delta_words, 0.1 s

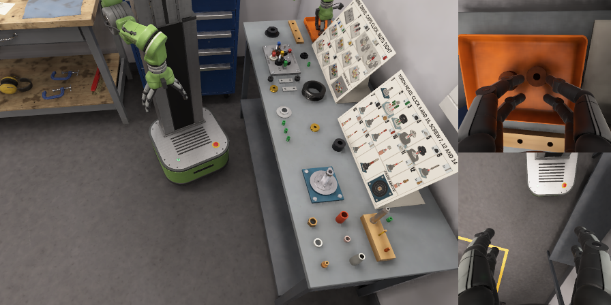R -219 796 757, 0 100 0, 89 0 45, 126, tips 18 -74 147, 18 74 147, -18 74 147, -18 -74 147. L 527 930 1424, 15 98 10, 12 8 -99, 33, tips 19 24 147, 18 -25 147, -18 -24 147, -18 23 147. Base. Camera 1761, 2 83 55, 100 -2 0

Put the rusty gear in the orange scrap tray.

R right 0i500500500m500500500 L left 2 up 22 near 1 close 1t500501500i500500500m500500500r500501500 B500500500
